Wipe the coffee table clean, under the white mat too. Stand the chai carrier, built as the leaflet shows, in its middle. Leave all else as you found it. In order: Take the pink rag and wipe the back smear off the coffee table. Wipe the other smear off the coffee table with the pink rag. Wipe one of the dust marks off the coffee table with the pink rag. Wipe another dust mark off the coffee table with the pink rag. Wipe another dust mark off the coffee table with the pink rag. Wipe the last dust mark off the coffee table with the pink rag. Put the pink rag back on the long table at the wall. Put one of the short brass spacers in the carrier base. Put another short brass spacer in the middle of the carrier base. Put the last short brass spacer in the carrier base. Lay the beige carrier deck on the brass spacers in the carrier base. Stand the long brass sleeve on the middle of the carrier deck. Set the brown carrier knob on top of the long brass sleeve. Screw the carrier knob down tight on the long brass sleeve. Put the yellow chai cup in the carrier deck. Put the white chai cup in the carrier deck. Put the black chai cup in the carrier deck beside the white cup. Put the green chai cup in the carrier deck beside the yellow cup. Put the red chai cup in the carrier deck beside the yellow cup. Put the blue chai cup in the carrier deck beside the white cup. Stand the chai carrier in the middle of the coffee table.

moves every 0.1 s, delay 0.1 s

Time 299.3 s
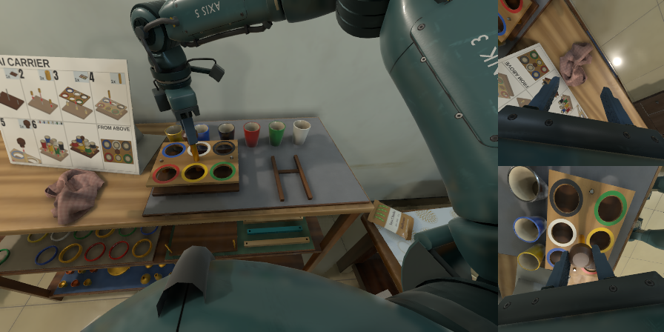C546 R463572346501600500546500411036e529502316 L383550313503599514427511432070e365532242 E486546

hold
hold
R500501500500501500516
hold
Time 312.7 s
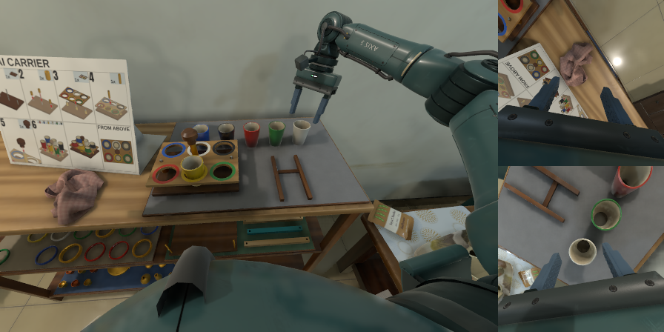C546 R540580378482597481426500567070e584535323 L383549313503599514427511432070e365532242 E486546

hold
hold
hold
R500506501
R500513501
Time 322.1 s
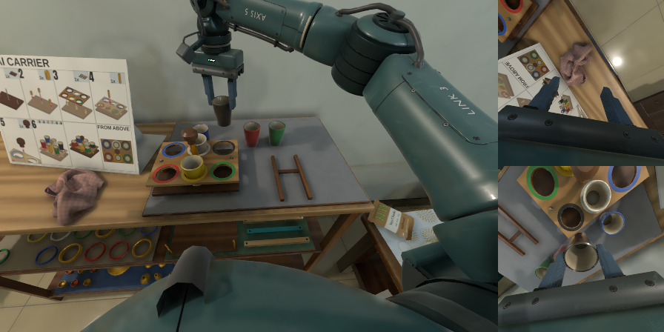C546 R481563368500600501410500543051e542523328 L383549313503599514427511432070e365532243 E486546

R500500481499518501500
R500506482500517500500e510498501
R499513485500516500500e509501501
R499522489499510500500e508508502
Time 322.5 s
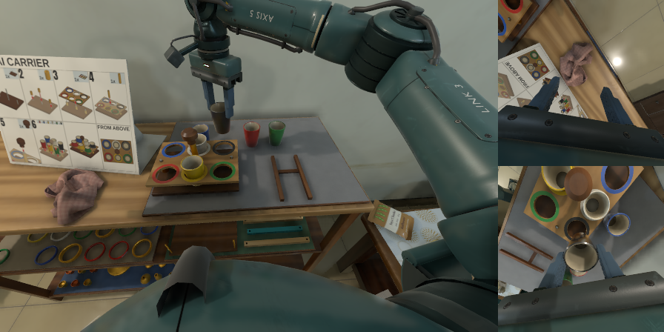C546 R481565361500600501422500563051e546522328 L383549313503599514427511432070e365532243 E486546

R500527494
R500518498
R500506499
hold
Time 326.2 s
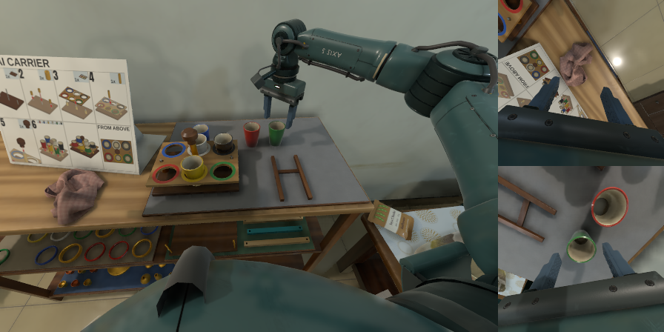C546 R521582378500600500426499567070e575533326 L383549313503599514427511432070e365532242 E486546

R501514501e499501501
R501514501e499501501
R500510501500500500460e499504501
R500507500500500500460
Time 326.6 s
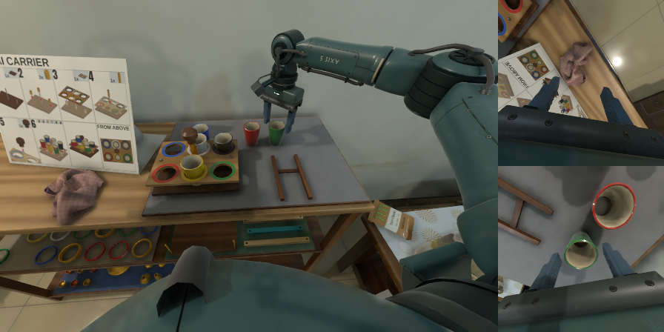C546 R521588378500600500426500567065e575534327 L383549313503599514427511432070e365532243 E486546

R500503500500500500460
R500501500500500500460
R500500500500500500490
R500500500500500500490
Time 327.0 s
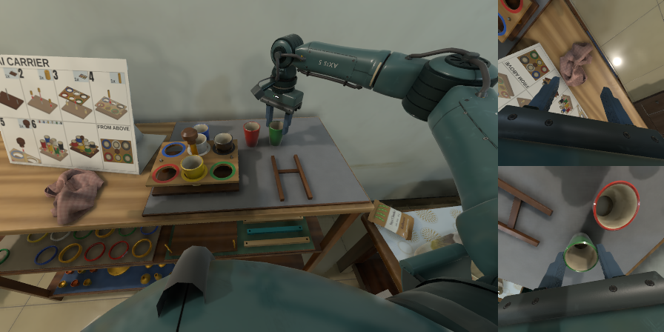C546 R521589378500600500426500567051e575535327 L383549313503599514427511432070e365532243 E486546

R500500500500500500490
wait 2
R500486500
R499471499
R495460495
R491458489
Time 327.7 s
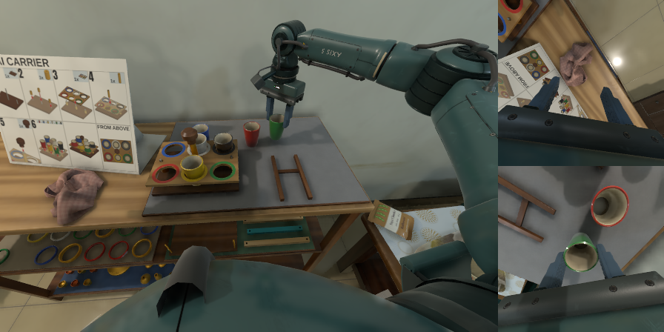C546 R521581378500600500426500567051e575532326 L383549313503599514427511432070e365532243 E486546

R482463480
R474474472
R469486466
R468495464
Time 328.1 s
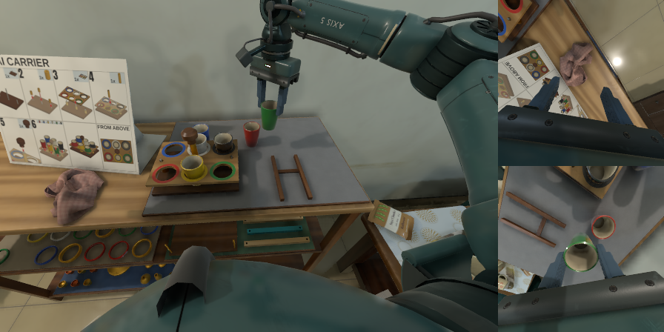C546 R512567368500600501426500567051e573525326 L383549313503599514427511432070e365532243 E486546

R467499463
R467500463
R467500464e482493502
R467501464e480493502
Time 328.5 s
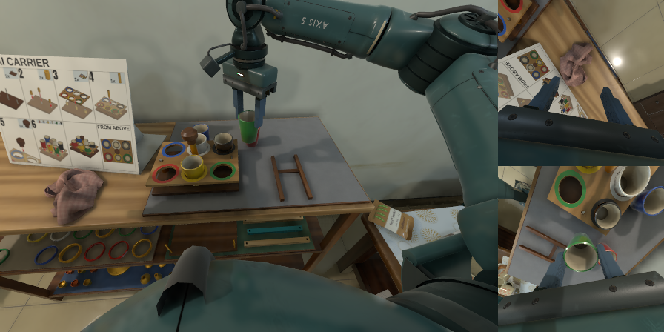C546 R495566350500600501426500567051e565522327 L383549313503599514427511432070e365532243 E486546

R467504464499500500500e478496502
R470508467
R480516477
R490521488
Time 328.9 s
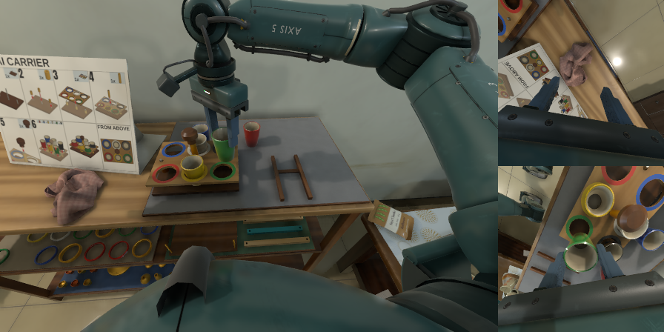C546 R483570336501600500426500567051e556522328 L383549313503599514427511432070e365532243 E486546

R497515497
hold
hold
hold
hold
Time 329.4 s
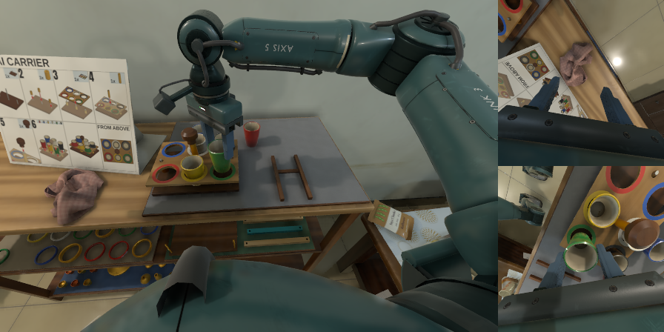C546 R482574336501600500426500567051e556524328 L383549313503599514427511432070e365532243 E486546

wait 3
R501509501500500501500
R501518501
R500523501
R500523500
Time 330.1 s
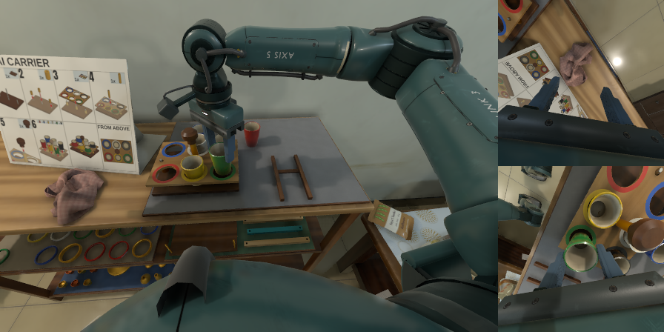C546 R483578336500600500426500567051e557526329 L383549313503599514427511432070e365532243 E486546

R500519499
R500512500
R500506500
hold
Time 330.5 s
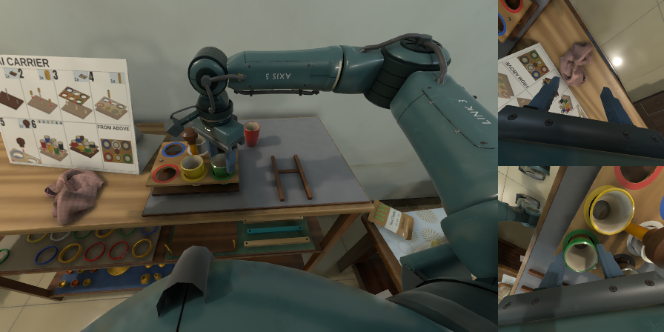C546 R482586336500600500426500567051e557530330 L383549313503599514427511432070e365532243 E486546

hold
R500502500500500500510
hold
hold
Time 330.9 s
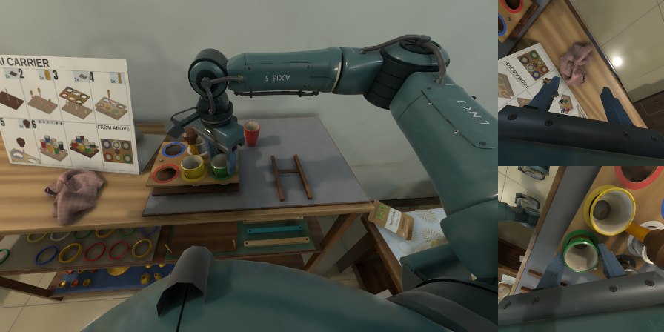C546 R482586336500600500426500568061e557530330 L383549313503599514427511432070e365532243 E486546

R500500500
R500497500
R501484502
R503470506500500500509
R508466517
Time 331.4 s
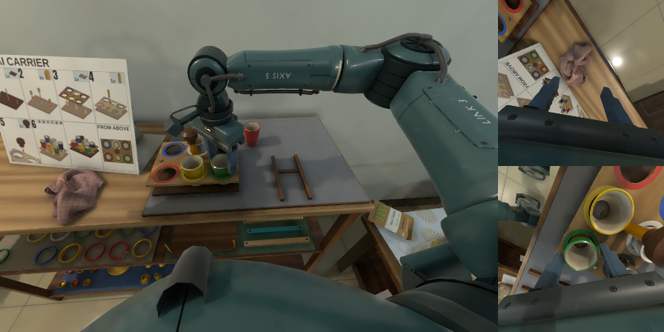C546 R483584336500600500426500567061e557529329 L383549313503599514427511432070e365532242 E486546

R513469530
R518481540
R521493546
R522499549
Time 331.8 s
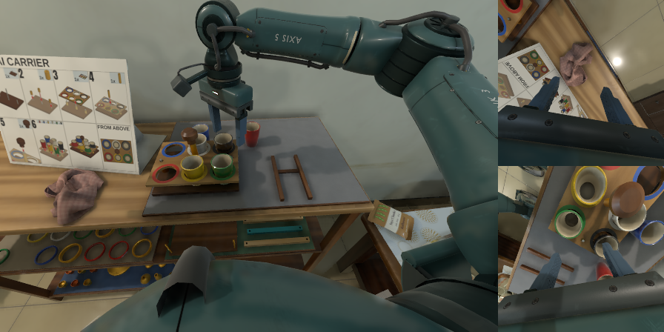C546 R488571348499600500426500567070e560525328 L383549313503599514427512432070e365532243 E486546

R522502548
R521509546
R518517541501500499500
R511524527
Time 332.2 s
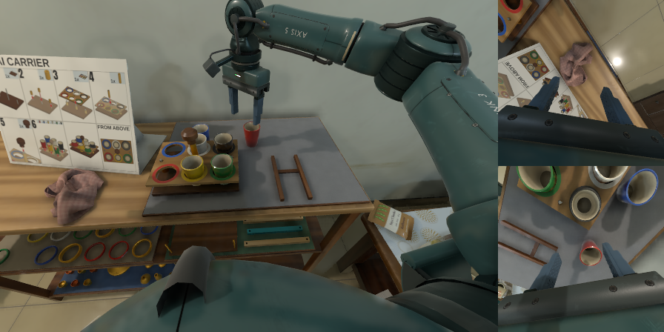C546 R499573371499600499426500568070e559528329 L383549313503599514427511432070e365532243 E486546

R505527512
R502518504
hold
hold
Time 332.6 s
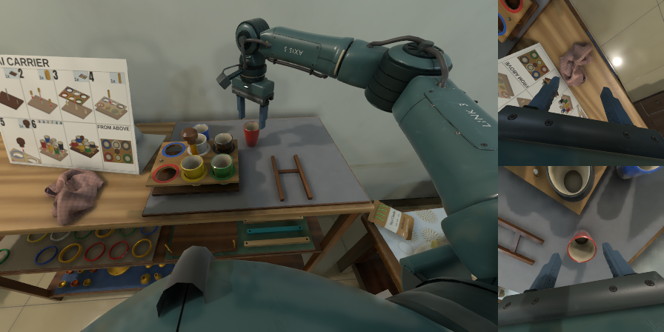C546 R501582377500600500426500567070e559532330 L383549313503599514427511432070e365532242 E486546

hold
hold
R500507500
R500513501
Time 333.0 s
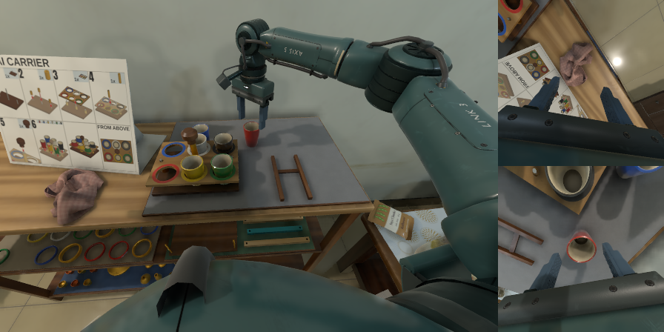C546 R501583377500600500426500567070e559532330 L383549313503599514427511432070e365532243 E486546

R500516501e501504500
R500513501500499500460
R500508501500500500460
R500505500500500500460
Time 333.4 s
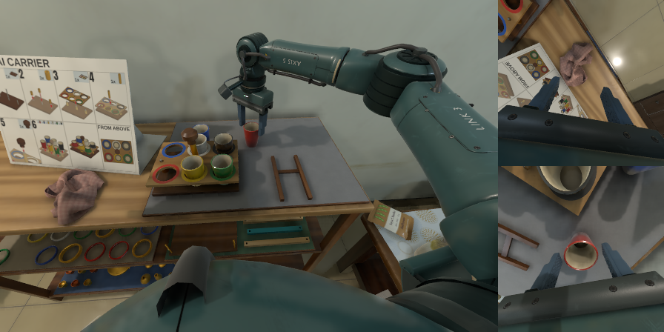C546 R501589377500600500426500567059e559534330 L383549313503599514427511432070e365532242 E486546

R500502500500500500460
R500501500500500500460
R500501500500500500490
R500501500500500500490
R500501500500500500490
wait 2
R500485500
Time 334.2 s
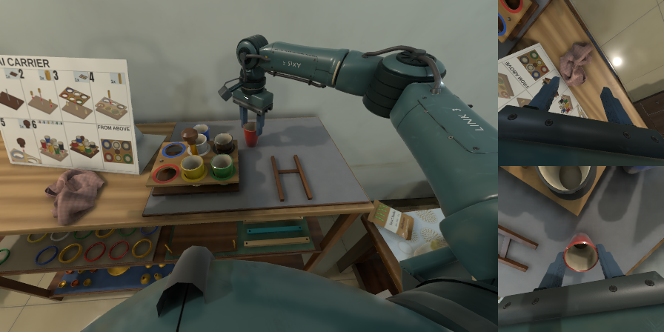C546 R501589377500600500426500567051e559534330 L383550313503599514427511432070e365532243 E486546

R500467500
R500453500
R500448499
R498445498
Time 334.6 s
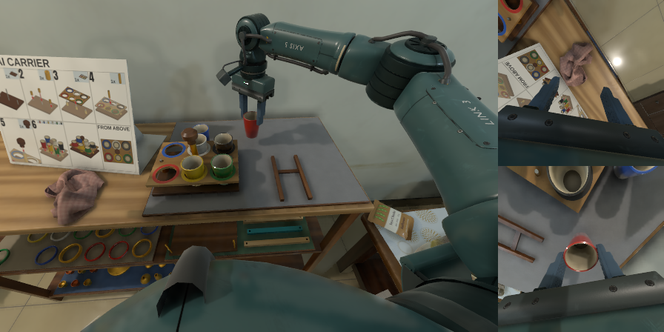C546 R501577377500600500426500567051e558529329 L383549313503599514427511432070e365532242 E486546

R494448495
R483455487
R473465479
R464478472
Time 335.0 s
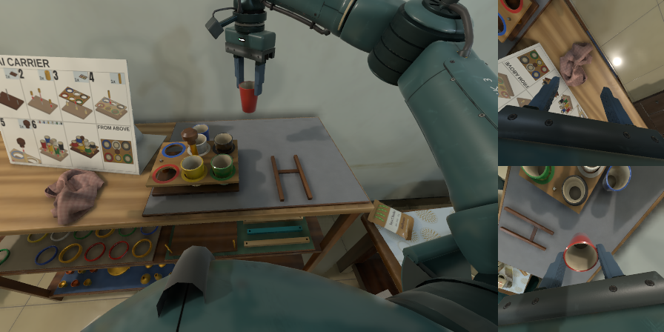C546 R498554374500600500426500567051e552518327 L383549313503599514427511432070e365532242 E486546

R460491468
R459498466
R458500466
R457500466
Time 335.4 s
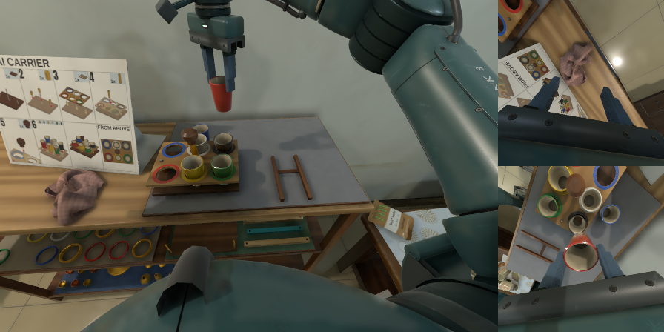C546 R481548361500600501426500567051e543514325 L383549313503599514427511432070e365532242 E486546

R457500465
R458501466499500501500e471494489
R459504467e469498489
R463515470e471505492
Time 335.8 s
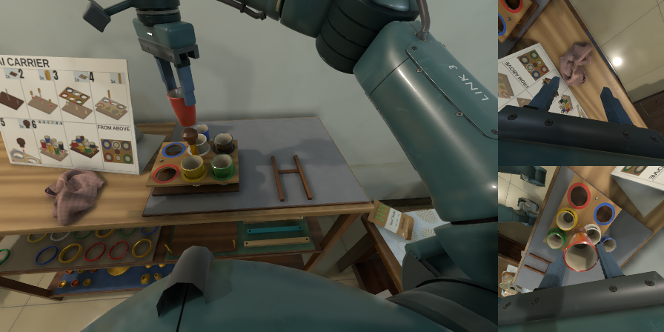C546 R462548346500600500426500567051e530512322 L383549313503599514427511432070e365532242 E486546

R467527473
R477539482
R488547491
R496544497
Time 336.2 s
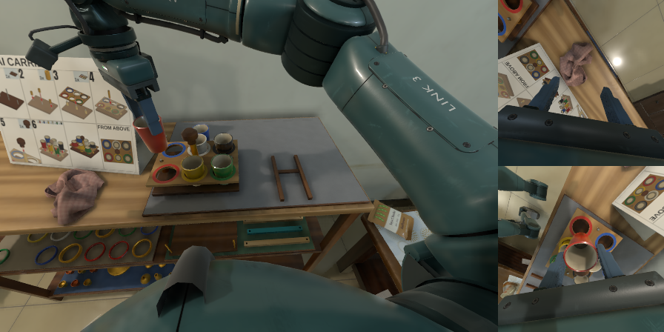C546 R448560335500600500426500567051e519517319 L383549313503599514427511432070e365532243 E486546

R499535499
R500519500
hold
hold
